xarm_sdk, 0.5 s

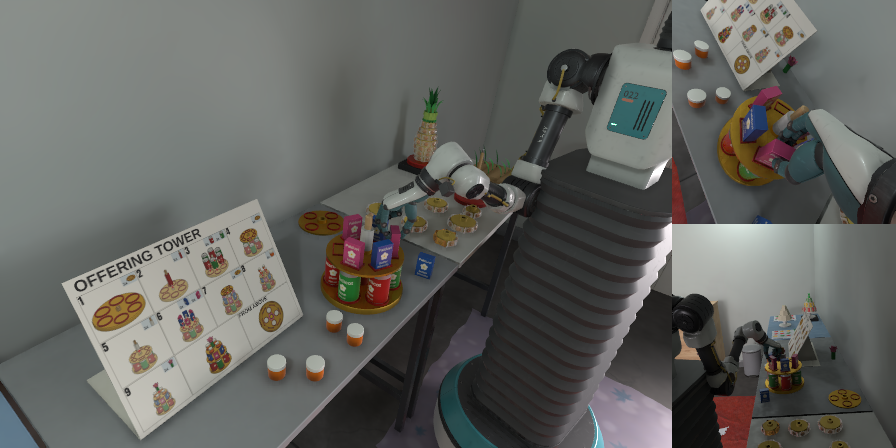R 490 -294 172, 2 1 -100, 71 -70 0, 17, tips 16 30 124, 24 61 126, 7 63 125, -10 43 55, -22 42 50. Base. Camera 1208 293 721, -57 -65 -50, -77 64 6
arm.set_servo_cartesian([489.9, -294.3, 171.8, 179.8, -1.1, 45.6])
arm.set_gripper_position(154)
arm.move_thumb(15.5, 29.5, 123.9)
arm.move_index(23.7, 61.1, 125.5)
arm.move_middle(6.5, 62.8, 125.0)
arm.move_ring(-10.2, 42.8, 55.5)
arm.move_little(-22.1, 42.2, 50.5)
base.move(0.0, 0.0, 0.0)

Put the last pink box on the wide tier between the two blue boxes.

arm.set_servo_cartesian([490.2, -295.1, 168.2, 179.8, -1.1, 45.6])
arm.set_gripper_position(25)
arm.move_thumb(15.5, 39.5, 121.8)
arm.move_index(22.7, 54.1, 123.5)
arm.move_middle(6.3, 58.5, 123.4)
arm.move_ring(-10.4, 43.0, 55.2)
arm.move_little(-21.4, 41.3, 51.0)
base.move(-0.1, 0.1, 0.0)
